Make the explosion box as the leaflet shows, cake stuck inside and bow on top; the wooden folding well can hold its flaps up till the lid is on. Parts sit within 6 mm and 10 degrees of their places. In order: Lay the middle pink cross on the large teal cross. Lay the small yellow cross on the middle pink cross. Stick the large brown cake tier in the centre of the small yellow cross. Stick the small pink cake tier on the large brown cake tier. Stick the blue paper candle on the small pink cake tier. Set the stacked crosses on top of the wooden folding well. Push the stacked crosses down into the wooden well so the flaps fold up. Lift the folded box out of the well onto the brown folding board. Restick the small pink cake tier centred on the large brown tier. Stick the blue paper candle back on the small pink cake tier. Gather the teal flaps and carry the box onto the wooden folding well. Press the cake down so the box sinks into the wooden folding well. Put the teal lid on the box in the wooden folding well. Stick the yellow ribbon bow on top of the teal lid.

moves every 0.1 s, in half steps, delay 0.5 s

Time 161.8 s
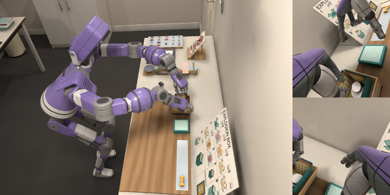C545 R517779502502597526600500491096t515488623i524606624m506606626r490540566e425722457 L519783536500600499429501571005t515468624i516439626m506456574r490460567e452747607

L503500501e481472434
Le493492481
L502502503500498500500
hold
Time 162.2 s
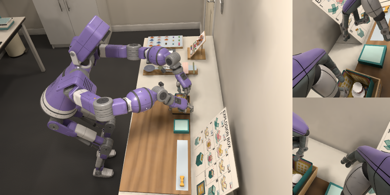C545 R517779502502597526600500491096t515488623i524606624m506606626r490540566e425722457 L523782535487599500430491571005t515468624i516439626m506456574r490460567e450741590

hold
hold
Le494492487
hold
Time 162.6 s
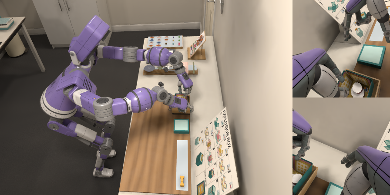C545 R517779502502597526600500491096t515488623i524606624m506606626r490540566e425722457 L523782535485599500430489571005t515468624i516439626m506456574r490460567e447737582

hold
hold
hold
hold
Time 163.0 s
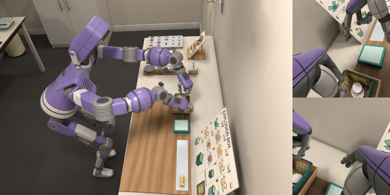C545 R517779502502597526600500491096t515488623i524606624m506606626r490540566e425722457 L523782535485599500430489570005t515468624i516439626m506456574r490460567e447737581

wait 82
Ri499500500m500498500
Ri497500500m499481498
Ri494500500m498452484
Ri493499500m500443459
Rm501460453
Ri497500500m502484466
hold
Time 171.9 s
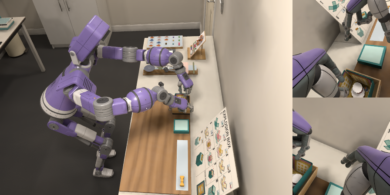C545 R517779502502597526600500491096t515488623i523606624m506605625r490540566e425722457 L523782535485599500430489570005t515468624i516439626m506456574r490460567e447737581

Rm500499496
hold
Rt500504501i500499500m500500499
Rt500512501i500494501 Lt500505500i500495500
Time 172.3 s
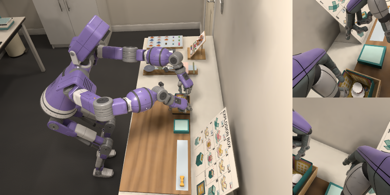C545 R517779502502597526600500491072t515488623i516605624m506545583r490540566e425722457 L523782535485599500430489570005t515468624i516439626m506456574r490460567e447737581

Rt500517501i500489501
Rt500514501i500490500
Rt500513500 Li499498500
Rt500513500i500492499
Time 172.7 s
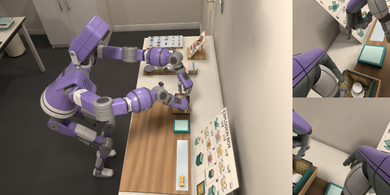C545 R517779502502597526600500491070t515488623i515604624m506544575r490540566e425722457 L523782535485599500430489570005t515468624i516439626m506456574r490460567e447737581

Rt500512500i500489500
Rt500511500i500488500
Rt500509500i500488500
Rt500508500i500488500
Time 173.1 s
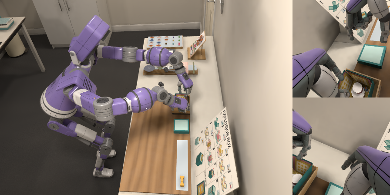C545 R517779502502597526600500491046t515506625i515590626m506544575r490540566e425722457 L523782535485599500430489570012t515473624i516434626m506456574r490460567e447737581

hold
Rt501509498i501488498m500500498r500500499
Rt500501500i499497500m500500499r500500501
Rt500502499i500496499
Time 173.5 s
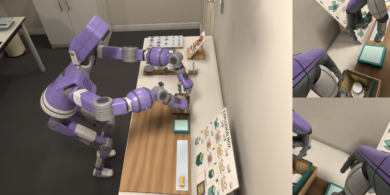C545 R517779502502597526600500491026t515520624i515578626m506544575r490540566e425722457 L523782535485599500430489570012t515473624i515434626m506456574r490460567e447737581

Rt501514496i502486496m500500499r500500499
Rt500500501i499500500m500500501r500499500
Rt501507498i501493498m500500499r500500499
R499500503502502499500t499492502i498509502m500500501r500500501 L505498504499500498500e508510525
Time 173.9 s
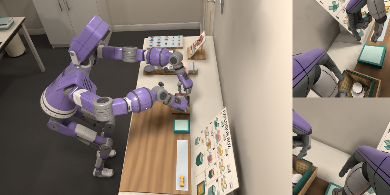C545 R517779502502597526600500491011t516528624i516565625m506544573r490540565e425722457 L523782535485599500430489570012t515473624i515434626m506456574r490460567e447737581

R497502507503506498500 L508498509499498494500e522528557
R493504516508512498500t499494502i499507502 L514504520496496489500
R489504525513520494500 L522502529492494484500
R485508533516528492500 L524504537492494479500
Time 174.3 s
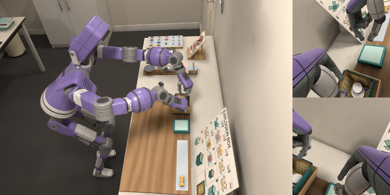C545 R517779502502597526600500491005t516532623i516561624m506544574r490540566e425722457 L523782535485599500430489570012t515473624i515434626m506456574r490460567e447737581

R481508535518532491500 L526502536491494477500
R482508536521532492500 L522502529494496483500
R482510536521532492500 L516502518496496489500
R483510538521532492500 L507500508
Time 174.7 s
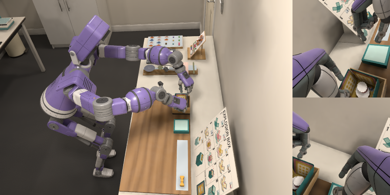C545 R516780505507595531598498482013t515527624i515566625m506544574r490540566e424721456 L526782539492600497427496569013t515473624i515434626m506456574r490460567e451744595

R484508540521534492500 L502500503499500498500
R485508537519532493500
R485510533516528492500
R489508525513522494500
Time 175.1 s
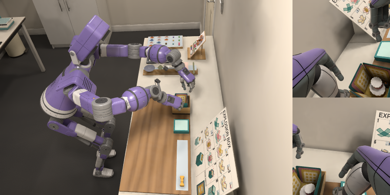C545 R512782513521589540591497459013t515527625i515566625m506544574r490540566e424722456 L531783545506600493425509566013t515473624i515434626m506456574r490460567e451749607

R492504519510514497500
hold
R499500503502502499500
hold
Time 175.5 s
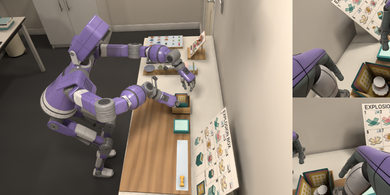C545 R509783521536581545579499439013t515527625i515566625m506544574r490540566e427725458 L532783545506599492425510566013t515473624i515434626m506456574r490460567e451749607

R500500500
hold
R500508500 L500508500
R500520500 L500520500
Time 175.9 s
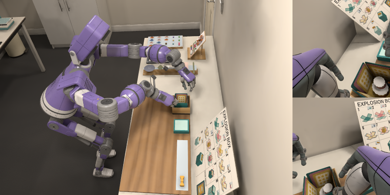C545 R509784523541579546575500434013t515527625i515566625m506544574r490540566e428726459 L532783545506599492425510566013t515473624i515434626m506456574r490460567e451749607

R500534500 L500534500e499512505
R500542500 L500542500
R502536503 L496536498
R506524506 L493526492
R510512508 L493512492
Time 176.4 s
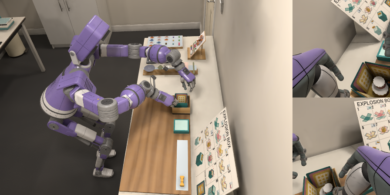C545 R509785523541579546575500434013t515527625i515566625m506544574r490540566e429727459 L532785545506599492425510566013t515473624i515434626m506456574r490460567e451750607

R510506508 L490506492
R510502508 L489502493
R510500508 L489500493
L494500494
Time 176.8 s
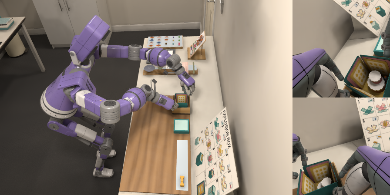C545 R509793524541579546575500434013t515527625i515566625m506544574r490540566e431731460 L531792544506599492425510566013t515473624i515434626m506456574r490460567e451754608

L498500497
hold
Ri499500500
R501500502
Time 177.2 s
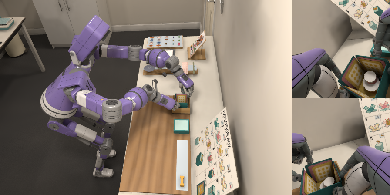C545 R511793526541579546575500434013t515527625i515566625m506544574r490540566e432731462 L529793543507599492425510566013t515473624i515434626m506456574r490460567e451755609

R501496502t501501500 L500496500
R500492500 L500492500i500500499
R500488500t502501499 L500488500
R500488500 L499488498
R500488500 L499488498
R500490500 L500488500t501498500
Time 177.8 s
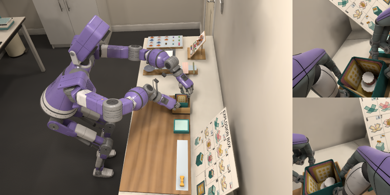C545 R512793526541579546575500434013t514527625i515566625m506544574r490540566e433731463 L529793542506599492425510566013t515473624i515434626m506456574r490460567e451755609

R503488501t501501500 L500488500t501493499i501505499m500500498r500500498
R503488501i500499500 L500488500t501494499i501504500m500500497r500500497
R500488500 L500488500t501496499m500500497
R500488500t501501501 L500486500t500499500m500500497r500500497
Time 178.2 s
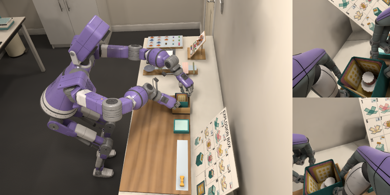C545 R512791526541579546575500434013t515527624i515567625m506544574r490540566e432730462 L529790542506599492425510566013t515473624i515433625m506456574r490460567e451753609

R500488500 L497488499t500498500m500500497r500500497
R501488502 L499490498i500503499m500500497
R501492502i501500500 L500492500r500499498
Lt501499500
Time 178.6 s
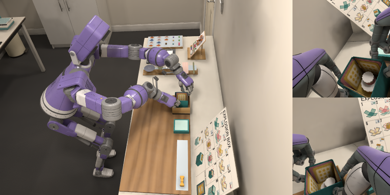C545 R512788526541579546575500434013t515527624i515566625m506544574r490540566e432728462 L529788542506599492425510566009t515470624i515434625m506456572r490460564e451752609

Li500502500m500500501r500499501
Rt502502499 Lt501500500i500501500m500500502
Lr500500502
R500496500t502502499i499500499 L500496500i500501500m500500502r500501502
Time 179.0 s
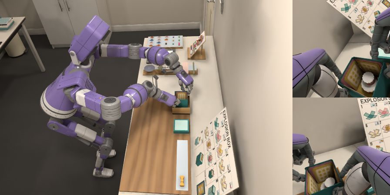C545 R512786526541579546575500434013t515527625i515566626m506544574r490540566e431727462 L529785542507599492425510566009t514469624i515435625m506456569r490460561e451751609

R500488500 L500488500t501500500m500500502
R500482500 L500482500m500500502
R500480500t501502500i500499500 L500480500r500500501
R500478500t500506499i501495499m500500499r500500498e496494498 L499478498m500500501
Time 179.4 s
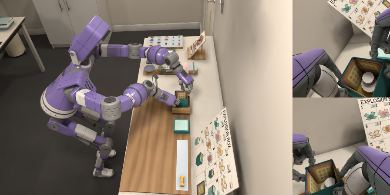C545 R512786526541579546575500434013t515527624i516567626m506544574r490540566e431727462 L529785542506599492425510566009t514470624i515434625m506456570r490459562e451751609

R500478500t500507499i501493499m500500497r500500497e496494498 L499478498
R500482500i501494499e497494499 L499480498m500500501r500500501
R501484502t501504499i500497499m500500497r500500497 L500482500
R501488502t501502500i500498500m500500497r500500497 L500488500
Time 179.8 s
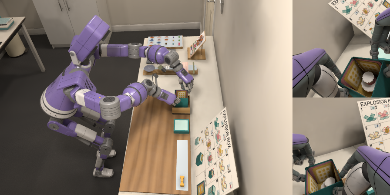C545 R512782526541579546575500434012t515528624i515567625m506544574r490540566e431725462 L529782542506599492425510566009t515470624i515434626m506457572r490460564e451749609

Rm500500497
Rt502502500m500500497r500501498 Li500501500
Rt502503500
Rt502502500i500499500m499500500r500501500
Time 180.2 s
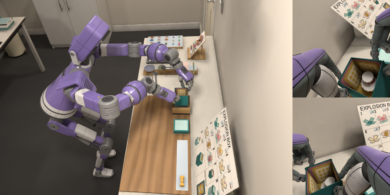C545 R512778526541579546575500434008t514531624i516563625m506544571r490540563e430724461 L529778542506599492425510566009t515470624i515434626m507457572r490460565e452747608

Rm500500501r500500501 B494500500
Rt501501500m500500502r500500502 B480500500
Ri500499500m500500503 B464500500
Rr500500502 L490492499 B453500501
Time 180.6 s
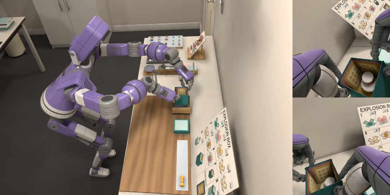C545 R512777526541579546575500434008t515530624i515563625m507544568r490541560e430724461 L529777542506599492425510566010t515470624i515434626m507457573r490460565e452747608

Rt501501500i500499500m500500502 B453500501
Ri500500499m500500502r500499502 B461500500
B477501500
Rt501501500
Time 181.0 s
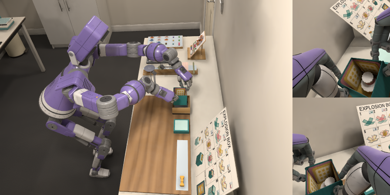C545 R505778526540579546575500434009t515530625i515564625m506544569r490541562e422724462 L522778543506600492425510566010t515470624i515434626m507457573r490460565e444747608

Ri500500501m500500501
Rr500500501
hold
hold
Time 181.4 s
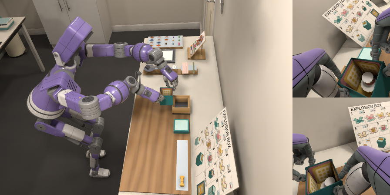C545 R486777527541579546575500434009t515530625i515564625m506544572r490540564e406724462 L503776543507599492425510566010t515470624i515434626m507457573r490460565e427747609

hold
hold
R492502495500498500500 L491502496500498500500
R481502488500496500500 L478502490500496500500
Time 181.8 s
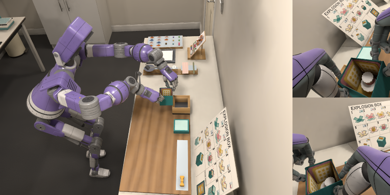C545 R488778527541579546575500434009t515530625i515565626m506544573r490540565e406724462 L505777543506599492425510566010t515470624i515434626m507457573r490460565e428747609

R471502480500492500500 L466502486500492500500
R463504473500490500500 L455504480500490500500
R460508473500490500500 L453508479500490500500
R461512474500490500500 L454512478500490500500
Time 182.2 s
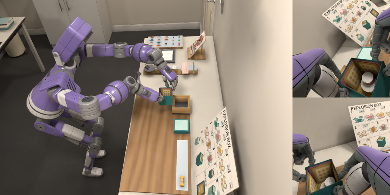C545 R487778526540579547576500435009t515530625i515565626m506544573r490540565e406724461 L504777543507599492425510565010t515470624i515434626m507457573r490460565e428747610

R465520477500490500500t501500500 L459520483500492500500
R471526480500492500500 L465524484500494500500
R476532484501494502500 L470530485501494502500
R479534485501494502500 L474536488501494502500
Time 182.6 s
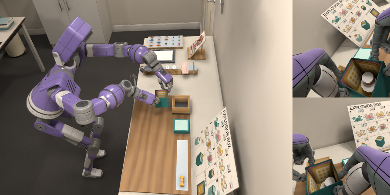C545 R480779522537579549580500439009t515530625i515565626m506544573r490540565e399725454 L496778539508599493421511560010t515470624i515434626m507457573r490460565e427750614

R480536486500494500500 L477536488500496500500e498516504
R481536488500496500500 L478534490498496501500e498514504
R485534490500496500500 L481532492500496500500
R489530493 L487530494500496500500
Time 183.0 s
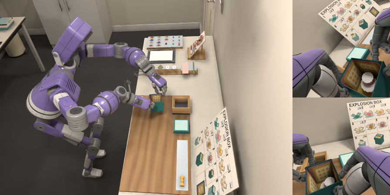C545 R473784517534579551583500444009t515530625i515565626m506544573r490540565e392729448 L488783536508599493417510555010t515470624i515434626m507457573r490460565e427754616

R492524495500498500500 L491526496
R496518498 L496518498
R500514500 L499514498
R501512502 L500512500
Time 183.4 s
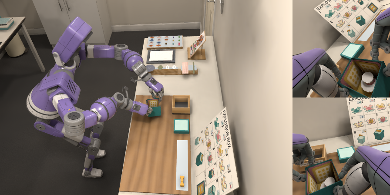C545 R469791515532579553585500448009t515529625i515565626m506544573r490540565e388733445 L483790534508599493416510553010t515470624i515434626m507457573r490460565e426757617

hold
R500502500
hold
hold
